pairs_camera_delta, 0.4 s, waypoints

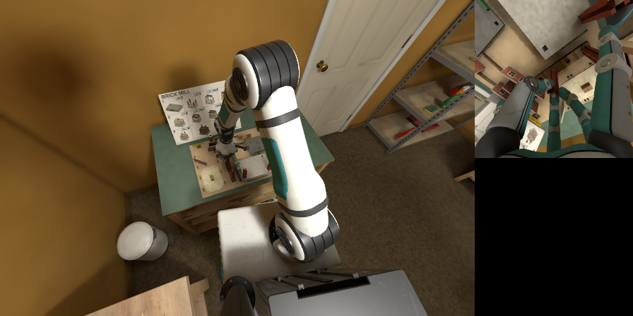R -52 -8 943, 0 51 86, -95 28 -17, 12, tips 0 -13 147, 98 -32 141, 8 12 146, -7 12 147, -96 -31 142. Base. Camera 920, 0 -51 -86

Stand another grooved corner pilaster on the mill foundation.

position x=+21 y=-26 z=-34 rotation rx=+0.0 ry=-0.2 rz=-0.5 grip=-12 thumb thumb_x=+0 thumb_y=+15 thumb_z=-10 index index_x=-4 index_y=+1 index_z=+2 middle middle_x=-6 middle_y=-11 middle_z=-6 ring ring_x=+6 ring_y=-13 ring_z=-8 little little_x=+5 little_y=+2 little_z=+3 | base forward=+0 left=+0 turn_left=+0.0
